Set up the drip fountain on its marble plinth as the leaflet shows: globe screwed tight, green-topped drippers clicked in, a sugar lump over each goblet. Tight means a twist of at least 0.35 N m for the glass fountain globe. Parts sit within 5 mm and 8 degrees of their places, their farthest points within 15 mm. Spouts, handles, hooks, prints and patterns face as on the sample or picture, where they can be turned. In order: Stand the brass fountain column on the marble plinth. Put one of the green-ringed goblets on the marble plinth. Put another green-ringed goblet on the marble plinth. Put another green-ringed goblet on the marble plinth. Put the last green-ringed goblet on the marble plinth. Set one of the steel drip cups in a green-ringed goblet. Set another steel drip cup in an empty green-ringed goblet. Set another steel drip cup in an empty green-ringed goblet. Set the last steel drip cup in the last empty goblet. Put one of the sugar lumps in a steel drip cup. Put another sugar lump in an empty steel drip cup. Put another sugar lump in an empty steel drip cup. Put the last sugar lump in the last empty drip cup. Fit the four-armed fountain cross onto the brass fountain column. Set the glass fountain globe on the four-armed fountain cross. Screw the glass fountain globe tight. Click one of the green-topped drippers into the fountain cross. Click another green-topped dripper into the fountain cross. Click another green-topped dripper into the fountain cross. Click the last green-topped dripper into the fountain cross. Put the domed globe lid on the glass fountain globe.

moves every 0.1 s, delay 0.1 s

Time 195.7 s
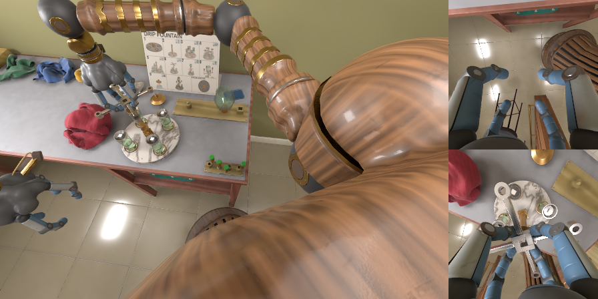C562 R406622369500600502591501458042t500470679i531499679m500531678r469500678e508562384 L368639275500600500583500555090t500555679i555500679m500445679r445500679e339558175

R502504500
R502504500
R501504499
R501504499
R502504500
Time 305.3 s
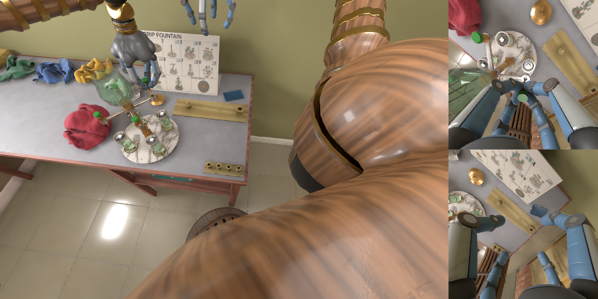C562 R487586436500600500598500480108t500436678i564500679m500564678r436500679e575529380 L426613383491599493512508599012t500516678i515500678m500484678r483500678e378535298

L501502499501500498500
L501504498502500498500
L500505498
L500505498501500499500
L500505499
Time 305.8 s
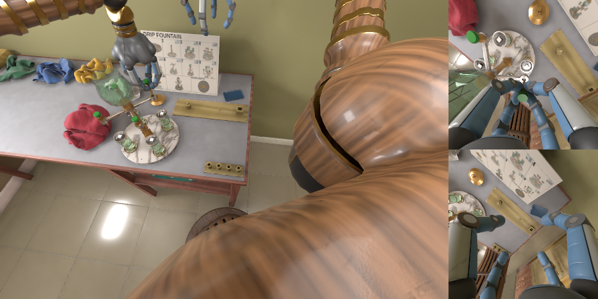C562 R487586437500600500598500480108t500436678i564500679m500564678r436500679e575529380 L426615383493600495513506599012t500516678i515500678m500484678r483500678e377537297

L499504499
L499504498
L500505498
L500505498
L500504498
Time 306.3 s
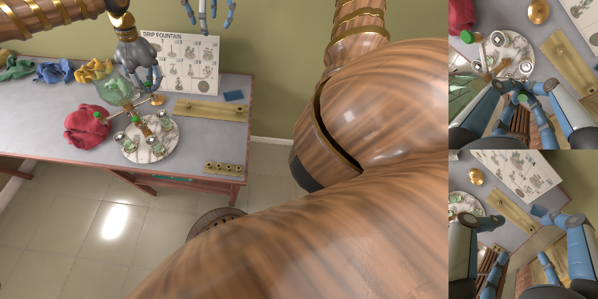C562 R487586437500600500598500480108t500436678i564500679m500564678r436500679e575529380 L426618384494600495513505599012t500516678i515500678m500484678r483500678e376538297

L500504498
L499505498
L499506498
L499505499
L499505499
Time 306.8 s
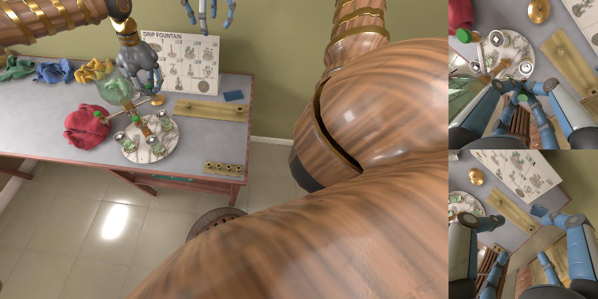C562 R487586437500600500598500480108t500436678i564500679m500564678r436500679e575529380 L426621383494600495513505599012t500516678i515500678m500484678r483500678e376540297

L499505499
L499504498
L499504498
L500505498
L500505498
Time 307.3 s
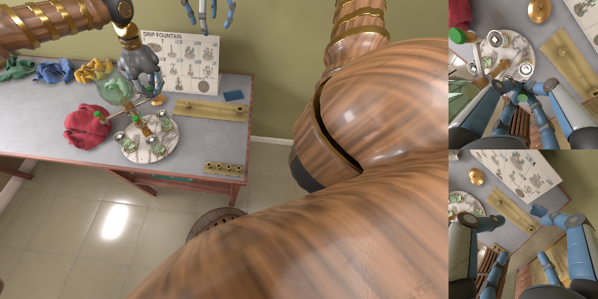C562 R487586437500600500598500480108t500436678i564500679m500564678r436500679e575529380 L426624384494600495513505599012t500516678i515500678m500484678r483500678e376541298

L500505498
L499507498
L498508498t499472481i461501469
L497510498
L498499498
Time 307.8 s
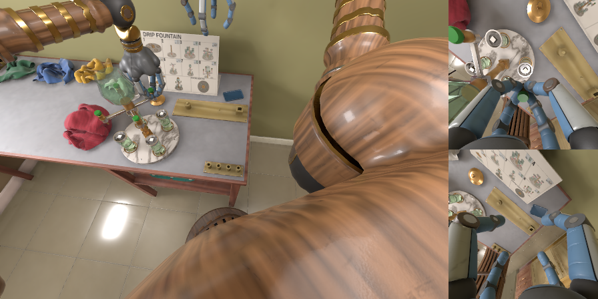C562 R487586437500600500598500480108t500436678i564500679m500564678r436500679e574529380 L426626384494600496513505599012t500516678i515500678m500485678r483500678e376542298

hold
hold
hold
hold
hold
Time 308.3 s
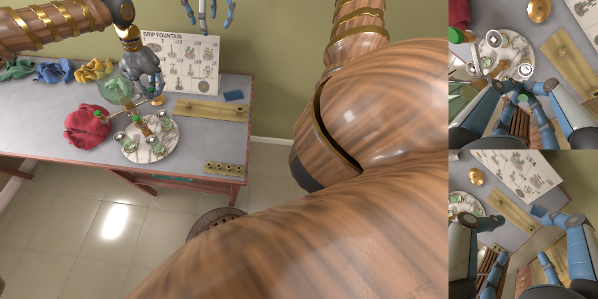C562 R487586437500600500598500480108t500436678i564500679m500564678r436500679e575529380 L426625384494600495513505599012t500516678i515500678m500485678r483500678e376542298

L498501498500499500500
L496501500500497500500
L496501500500497500500
L497501501500497500500
Lt500471480i461500468m500541467r541500468
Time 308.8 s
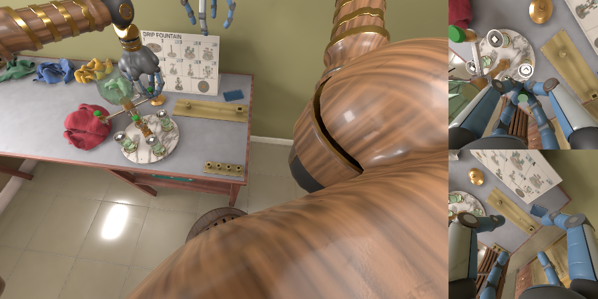C562 R487585437500600500598500480108t500436678i564500679m500564678r436500679e574529380 L425625385494600495509506599012t500516678i515500678m500485678r483500678e376542298

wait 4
L499499499
hold
hold
hold
L500499498
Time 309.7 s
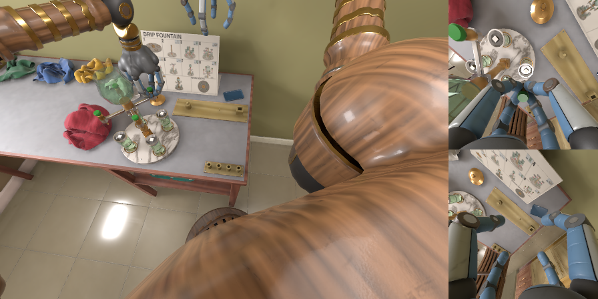C562 R487586437500600500598500480108t500436678i564500679m500564678r436500679e574529380 L425625384495600494508506599012t500516678i515500678m500485678r483500678e376542298

hold
L499499499500500500500
hold
L500499498
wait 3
L499500499t500477485i467500476m500535475r534500476
L498501500t500491495i486500492m500514492r514500492
L498501500501500500500t500501500i501500500m500500501r499500500
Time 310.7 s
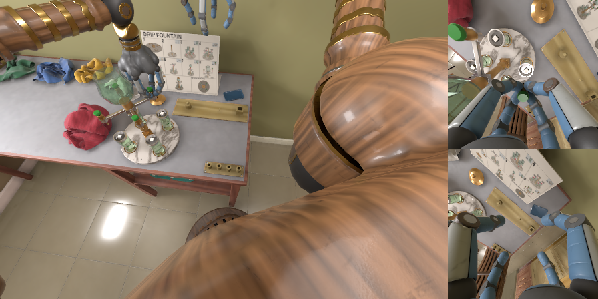C562 R487586437500600500598500480108t500436678i564500679m500564678r436500679e575529380 L425625384495600494508506599012t500516678i515500678m500484678r483500678e376542298

Lt500501500i501500500m500499500
Lt500502500i502500500m500499500r499500500
L499501499t500502499i502500499m500499499r499500499
Lt500505499i506500499m501495499r496500499
Lt500508500i509500500m501490499r491501499
